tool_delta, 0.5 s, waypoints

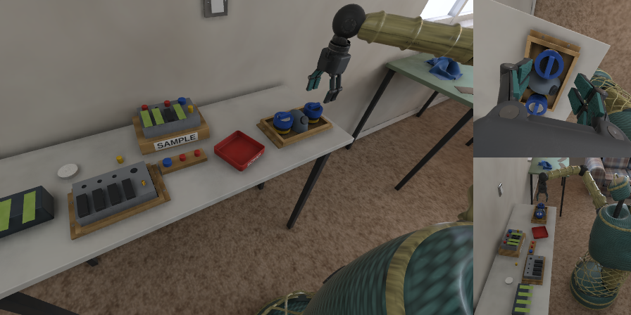R 331 424 738, -2 100 1, 51 2 -86, 78. Base. Camera 568, 4 73 68, 100 -5 0

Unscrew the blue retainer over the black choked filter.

R503498501499501501500 B500500500
